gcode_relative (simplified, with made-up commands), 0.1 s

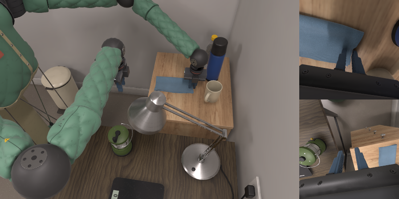R 599 48 973, 0 -1 -100, 0 100 -1, 30. L 923 256 773, -6 -1 -100, 100 4 -6, 15. Camera 863 -567 1736, -13 58 -80, 99 16 -5

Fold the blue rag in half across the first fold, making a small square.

T1 G91 G1 X0.0 Y0.1 Z0.0
T2 G91 G1 X-1.5 Y0.1 Z0.0 A0.2 B-0.1 C0.0 S7.2
